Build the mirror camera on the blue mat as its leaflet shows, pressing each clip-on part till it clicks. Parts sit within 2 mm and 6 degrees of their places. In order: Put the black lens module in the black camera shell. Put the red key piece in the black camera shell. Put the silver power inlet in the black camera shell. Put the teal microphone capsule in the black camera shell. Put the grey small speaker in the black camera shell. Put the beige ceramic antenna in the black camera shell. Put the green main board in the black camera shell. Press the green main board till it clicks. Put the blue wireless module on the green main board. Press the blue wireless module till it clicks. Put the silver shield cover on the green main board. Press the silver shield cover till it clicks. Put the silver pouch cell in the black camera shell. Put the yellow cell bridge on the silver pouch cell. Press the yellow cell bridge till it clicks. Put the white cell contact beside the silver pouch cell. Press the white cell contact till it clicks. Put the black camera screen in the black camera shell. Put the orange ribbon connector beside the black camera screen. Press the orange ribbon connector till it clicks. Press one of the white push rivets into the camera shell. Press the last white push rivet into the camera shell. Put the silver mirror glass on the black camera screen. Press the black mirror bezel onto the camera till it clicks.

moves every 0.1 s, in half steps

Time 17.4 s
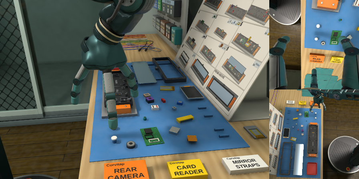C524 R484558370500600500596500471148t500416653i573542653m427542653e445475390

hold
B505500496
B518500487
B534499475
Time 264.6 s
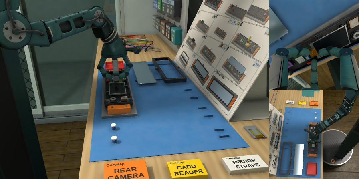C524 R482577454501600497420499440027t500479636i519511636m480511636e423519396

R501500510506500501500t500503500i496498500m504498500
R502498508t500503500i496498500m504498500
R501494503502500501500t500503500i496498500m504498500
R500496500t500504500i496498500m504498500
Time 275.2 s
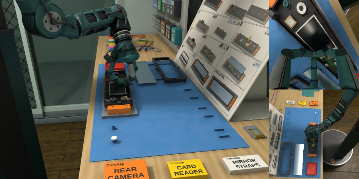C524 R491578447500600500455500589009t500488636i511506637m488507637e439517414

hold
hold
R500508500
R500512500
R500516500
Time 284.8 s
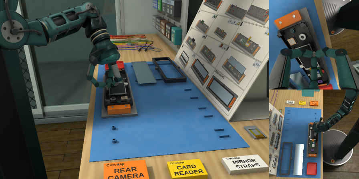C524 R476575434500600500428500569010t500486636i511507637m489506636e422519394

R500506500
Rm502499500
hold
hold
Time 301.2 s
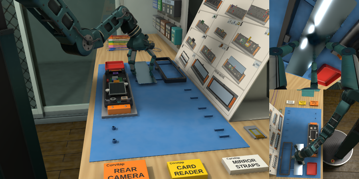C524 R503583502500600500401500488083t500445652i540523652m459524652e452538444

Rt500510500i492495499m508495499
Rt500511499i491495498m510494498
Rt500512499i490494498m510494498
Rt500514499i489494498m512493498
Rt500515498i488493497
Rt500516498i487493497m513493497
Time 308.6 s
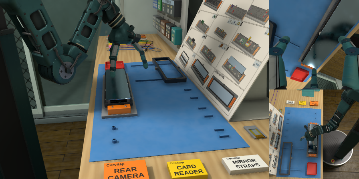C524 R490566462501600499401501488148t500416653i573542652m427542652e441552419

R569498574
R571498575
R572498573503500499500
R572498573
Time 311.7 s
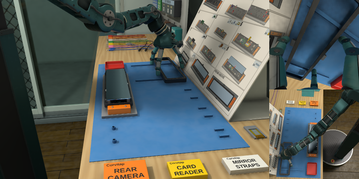C524 R532582504500600500401500488148t500416653i572542652m427542652e471520452

Rt500512500i490494500m510494500
Rt500511500i489494500m511494500
Rt500507500i490494500m510494500
Rt500502502i494497502m505497502
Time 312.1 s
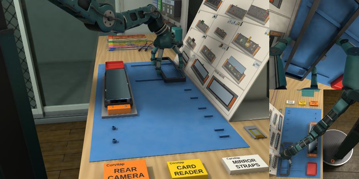C524 R532582504500600500401500488131t500422652i563536652m438536652e471520452

Rt500513504i484490504m514492504
Rt500525504i474484503m525485503
Rt500527503i472483501m527484501
R500496500t500532502i474483499m525484499
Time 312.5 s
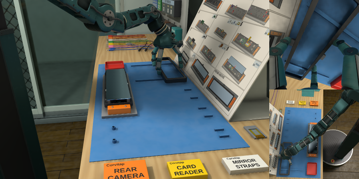C524 R532581504500600500401500488122t500420653i555532655m444532655e471520452

R500488500t500530502i477484499m522485499
R500474500i483486499m519485499
R500456500i488488499m517485499
R498440496i489487499m516483499
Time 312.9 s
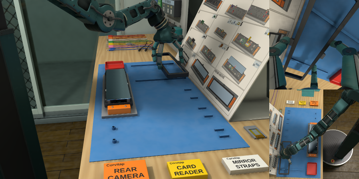C524 R532574504500600501401500489118t500418651i550529655m446531654e471520452

R492428490i490486499m515482499
R475442472t500533504i490485499m515481499
R450474448i491484499m514480499
R433498430t500534504i492483499m513479499
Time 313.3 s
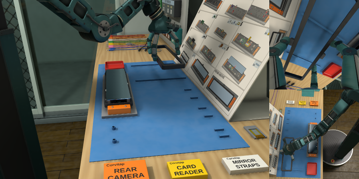C524 R524565496501600501401501489118t500418651i551529654m446531654e467527448

R427506424i492483499m512478499
R428508427i493482499m511478499
R428508427i494482499m510478499
R429508425496500502500i495482499m510477499
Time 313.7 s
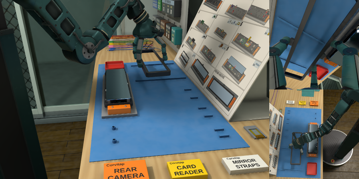C524 R508566480501600501401501489118t500418651i551529654m446531654e456542435

R429508425i496482499m509477499
R430506428i496481499m509478499
R431506429t500535504i496481499m509478499
R435508431t499534503i497482499m509478499
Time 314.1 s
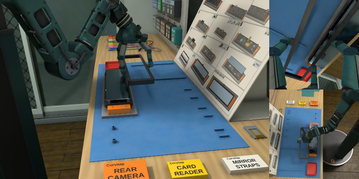C524 R493567464501600501401501488119t500419651i551529653m446531654e445550423

R440508437t499533504i498483500m508480500
R448506447t499531504i500485500m506481500
R456504454t499529504i501487500m504483500
R465504462t499527504i501488500m503485500
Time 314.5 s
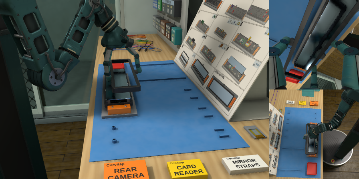C524 R482568453500600500401500489119t500419651i552530653m445532653e436554412

R471506470t499527504i502489500m503485500
R479508477t499526504i502489501m503486501
R487508487t499526504i502489501m503486501
R493508493t499526504i502489501m503486501
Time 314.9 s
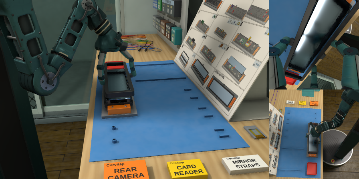C524 R478570449500600500401500489120t500419651i552530654m445532654e431556407

Rt499531504i497485500m509481500
Rt499535503i494482499m512479499
Rt499535503i495482499m512478499
Rt499535503i497482499m510478499
R500502500t499533504i499484500m508481500
R499506502t499530504i500486500m506483500
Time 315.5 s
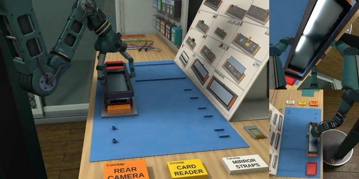C524 R478570448500600500401500489119t500419651i551530653m446531653e431556406

R499512502500502500500t499528504i501488500m504485500
R497516501498504499500t499527504i502489500m503486500
R498518499t499526504i502490501m503486501
R500516500t499525504i502490501m503487501
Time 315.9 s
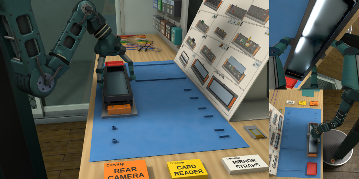C524 R477573449500600499400500490120t500419651i552530653m445532653e429556404

R500512500t499525504i502490500m503487501
R500508500t499531504i498485500m508482500
R500504500t499535504i495483500m512479500
Rt499535503i495482499m512478499
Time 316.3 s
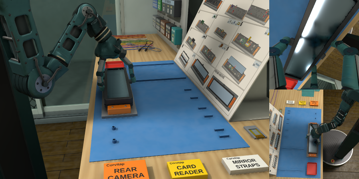C524 R477575449500600499400500490119t500419651i551530654m446531653e429556403

R500500500t499534504i497483500m510479500
Rt499533504i499483500m508480500
Rt499531504i500485500m507482500
R500502500t499551500i487477498m520474498
R500508500t500562496i473469493m534466492
R500512500t500560497i473469493m534465492
R500516500t499555499i474469494m533465492
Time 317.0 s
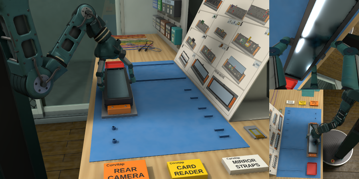C524 R477576449501600500400501490117t500419651i550529653m447531653e428556403

R500520500t499555499i476469494m532465492
R500522500t500551500i456475489m547473489
hold
hold
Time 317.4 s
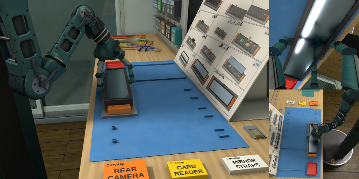C524 R477576449502600500401502490112t500416650i546527654m451528654e428556402

R506514501t500550502i463479491m540477491
R506506501t500546503i469482494m534481494
R506498501t500542504i474485496m529483496
R506494501t500539504i477487497m525486497
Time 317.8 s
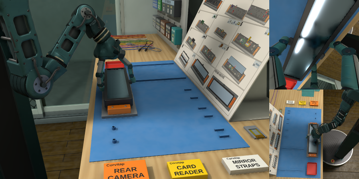C524 R477576449501600499400501490113t500416650i546527654m451528654e428556402

R506492501t500537504i478487497m524486497
R506490501t500541504i473484495m530483495
Rt500546503i467481492m536480492
Rt500549502i464479490m538478490
Rm539478490
Rt500548503i466480491m537479491
Rt500547503i467481492m535480492
R506494501t500523505i483490498m518490498
R506496501t500501500i499500500m500500501
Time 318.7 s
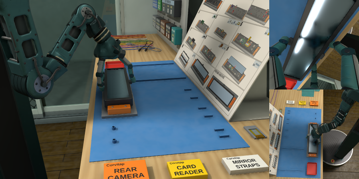C524 R477576449500600499400500490113t500416650i546527655m451528655e428556403

R506498501t500499500i501500500m499500500
Rt500499500i501500500m499500500
R506496501t500499500i501501500m499500500
R506492501t500498500i502501500m499501500
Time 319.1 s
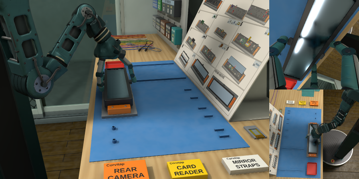C524 R477576449500600499400500490119t500413649i549528655m449530655e428556403

R506484501t500499501i513507499m489506499
R506474501t500499502i522513497m481511498
R502472501t500501502i528516494m475514495
R500476500t500503502i515509497m485509497
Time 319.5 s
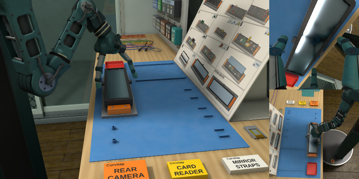C524 R477571449500600499400500490148t500412651i574543652m427542652e430556406

R500480500i504502499m496502499
R500488500t500503501
R500494500i497499501
hold
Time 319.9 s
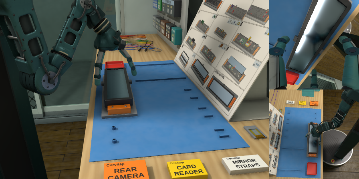C524 R477568449500600499400500490148t500415652i573542652m426543652e432555407

R500498500
hold
hold
R500496500
R500486500e500486500
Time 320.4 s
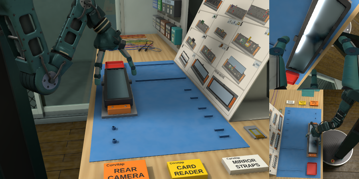C524 R477568449500600499400500490148t500416652i573542652m426543652e432555408

R500472500e499470497
R500460500e500460500
R500450500e506458506
R500450500e506458506
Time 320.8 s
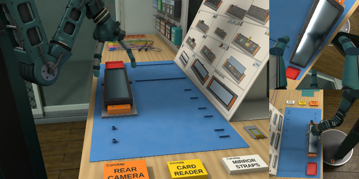C524 R477559449500600499400500490148t500416652i573542652m426543652e432548409

R500458500e502460501
R500462500e499460497
R500460500e499458497
R500458500e500458500
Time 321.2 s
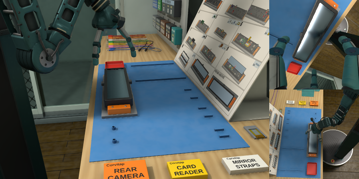C524 R477551449500600499400500490148t500416652i573542652m426543652e433538409

R500458500e500460500
R500460500e499460497
R500470500e495460492
R500484500e495472490
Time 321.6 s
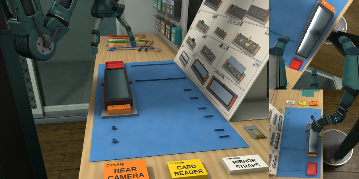C524 R477541449500600499400500490148t500416652i573542652m426543652e432529408

hold
hold
hold
hold
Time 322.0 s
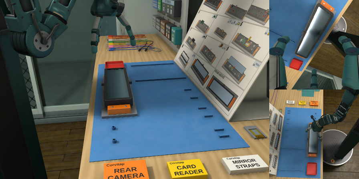C524 R477541449500600499400500490148t500416652i573542652m426543652e432528408

R500498500
hold
hold
hold
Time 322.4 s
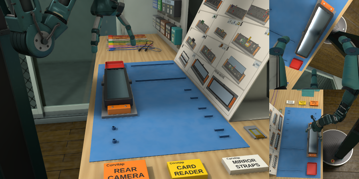C524 R477541449500600499400500490148t500416652i573542652m426543652e432528408

hold
hold
hold
hold
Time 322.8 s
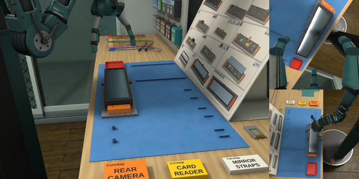C524 R477541449500600499400500490148t500416652i573542652m426543652e432528408

done
